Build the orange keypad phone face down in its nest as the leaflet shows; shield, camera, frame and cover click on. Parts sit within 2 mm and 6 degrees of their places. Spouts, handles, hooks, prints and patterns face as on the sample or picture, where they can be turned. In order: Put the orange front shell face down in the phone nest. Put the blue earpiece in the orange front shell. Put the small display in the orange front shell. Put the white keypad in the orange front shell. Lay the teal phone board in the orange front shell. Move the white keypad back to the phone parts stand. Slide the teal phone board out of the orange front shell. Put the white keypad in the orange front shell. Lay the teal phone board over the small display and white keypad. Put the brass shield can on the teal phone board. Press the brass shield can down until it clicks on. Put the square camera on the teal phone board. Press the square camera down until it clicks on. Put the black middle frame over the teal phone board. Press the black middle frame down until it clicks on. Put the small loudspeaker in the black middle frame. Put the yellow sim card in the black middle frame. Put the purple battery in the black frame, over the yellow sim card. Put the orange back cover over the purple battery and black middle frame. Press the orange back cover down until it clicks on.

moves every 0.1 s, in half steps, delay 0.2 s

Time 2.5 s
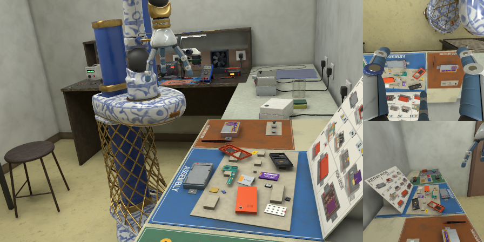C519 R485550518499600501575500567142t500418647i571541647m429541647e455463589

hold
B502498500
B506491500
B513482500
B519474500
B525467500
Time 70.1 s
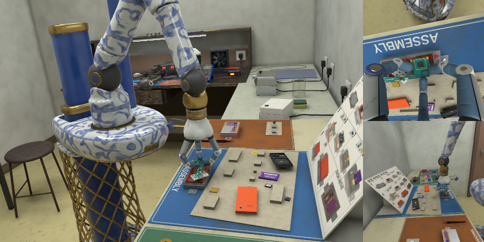C519 R507613467499600500583501555031t500469633i517510633m484509632e478478494

R510502502
R506506501499504502500
R502508501499502502500
R500510500
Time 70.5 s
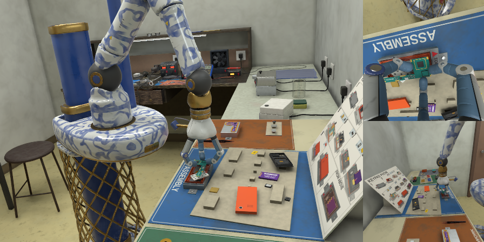C519 R508613468496600499585504553031t500469633i517510633m484509632e481480496

R500510500
R500510500
R500508500
hold
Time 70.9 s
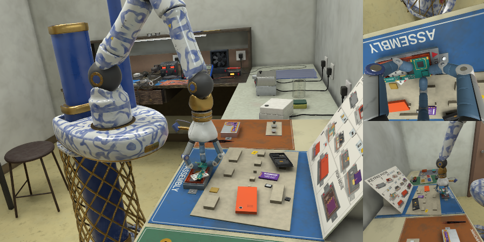C519 R509616468496600499585504552031t500469633i517510633m484509632e483481496

hold
hold
hold
hold
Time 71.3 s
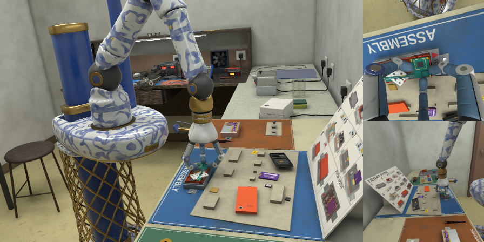C519 R509616468496600499585504552030t500468633i517510632m484509632e483481495

R500502500503496499500
R500502500503492497500
hold
R499502502
R499502502500498500500
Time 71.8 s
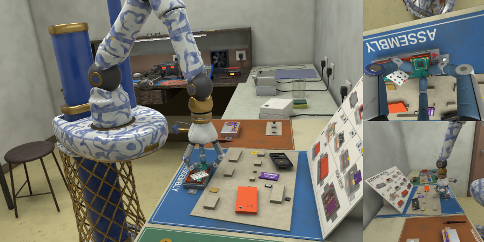C519 R509616468497600500583502555030t500468632i517510632m484509632e482481494

hold
hold
hold
hold
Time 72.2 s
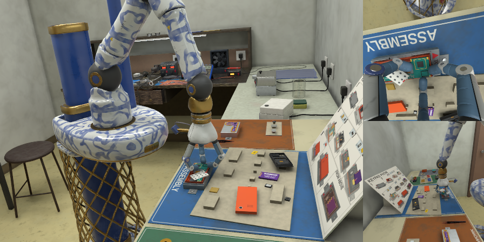C519 R509616468497600500583502556030t500468633i517510632m484508632e482481494

Ri497498499
Ri499499500m500501500
Rt500501500i505502501m494504501
Rt500499500i510505501m489507501
Ri511506501m488507501
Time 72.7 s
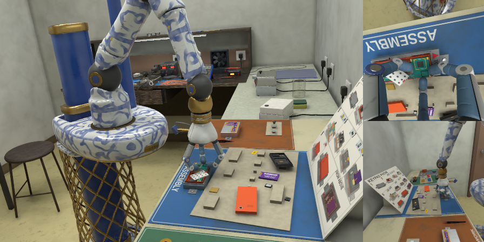C519 R509616468497600500583502556031t500468633i517510632m483509632e482481494

Ri511506501m490506501
Ri507504501m496503500
Ri502501500m499501500
hold
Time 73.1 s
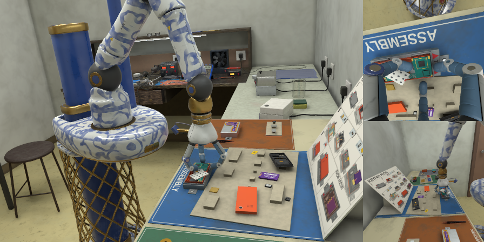C519 R509617468497600500583502556049t500467633i528516633m472516633e482481494

R500498500
R500494500
R500492500
R498494499
R498496499
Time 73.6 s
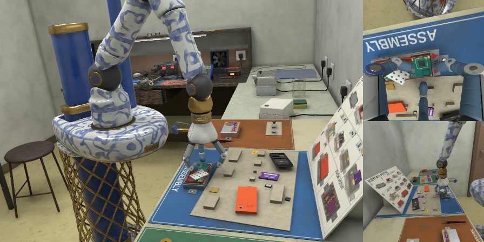C519 R509616468497600500583502556049t500467633i528516633m472516633e481480494

hold
hold
R500498500
R500496500
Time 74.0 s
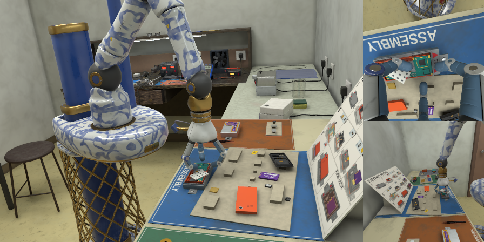C519 R508615468497600500583502556049t500467633i528516633m472516633e481480494

R500496500
R500496500
hold
hold
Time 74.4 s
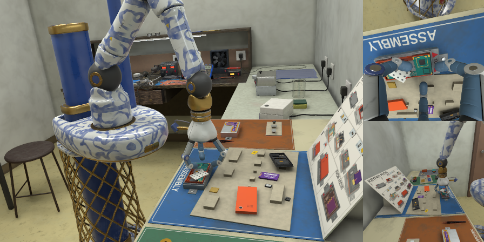C519 R508614468497600500583502556049t500467633i528516633m472516633e481480494

hold
Rt500506500i495497500m505497500
Rt500511500i490494500m510494500
R497500501t500511500i490494500m510494500
R495500502501500498500t500509500i489494500m511494500
R495498502t500507500i493496500m507496500
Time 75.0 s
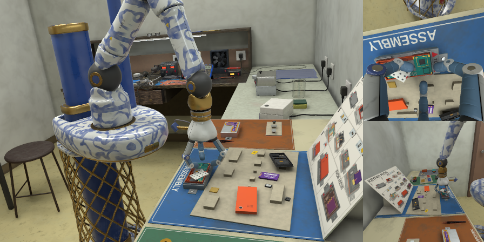C519 R508614468497600500583502556036t500475633i523513633m477513633e481480494

R495498502t500503498i495497497m505497497
R495500502t500498500i498499500m502499500
R495500502501500498500t500502500i498499500m502499500
R495500502i498499501
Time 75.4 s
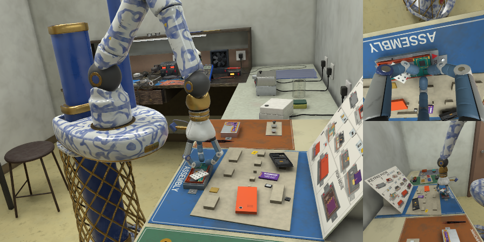C519 R507614469498600501583501556017t500482632i514508631m486508631e480479494

R495500502t500505500
Rt500503498i495497497m505497497
Rt500508495i488493492m512493492
R500502500t500501500i498499499m502499499
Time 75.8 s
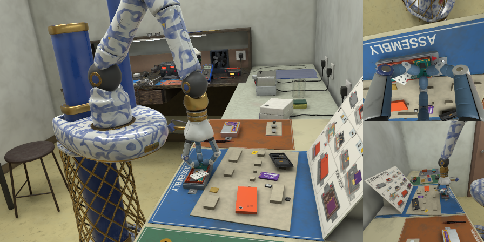C519 R506614469499600501583501556012t500485632i512507632m488507632e479479494

R500506500t500499502i504502503m497502503
R500508500i505504504
R498506499
R498504499
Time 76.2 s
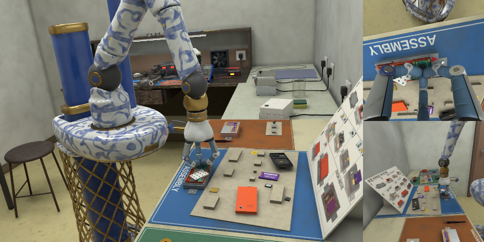C519 R506615469499600501583501556008t500487632i510505631m490506631e479479493

R500504500
R500504500m498500501
R499504497i501501501m498501501
R500504496500502500500
R501506494i502501502m498501502
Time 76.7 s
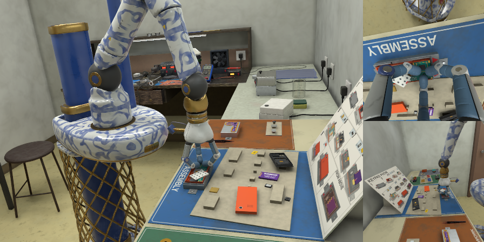C519 R506616469499600501583500556010t500486632i511506632m489506632e480479493

R501506494m497501502
R500506496t500500501i502501502
Rm498500501
hold
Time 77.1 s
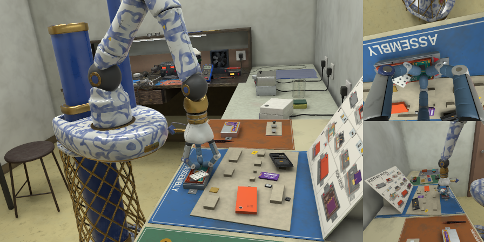C519 R506616468499600501583500555012t500486632i512507632m489507632e480480492

R499498497m498500502
R499492497
R500484500m499500501
R499478502i499500500m501500500
R499480502m501500499e491488516
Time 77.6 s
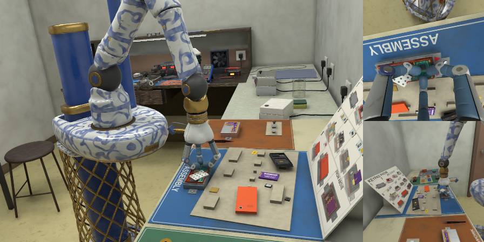C519 R506614468499600501583500555013t500486633i513508633m487507634e479479493

R500484500e494492513
Re497496505
hold
hold
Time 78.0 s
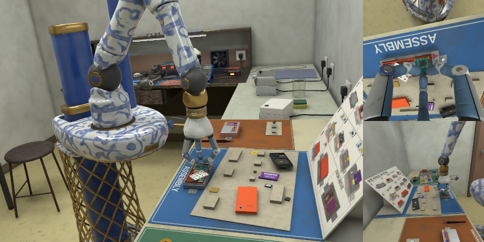C519 R506611468499600501583500555012t500486633i512507633m488507633e477477495

R499494493499500497500t500495500i505502500m496503500
R497490483t500489500i510505500m491505500
R495492469498500495500t500484500i514508500m486508500
R493496457497500492500
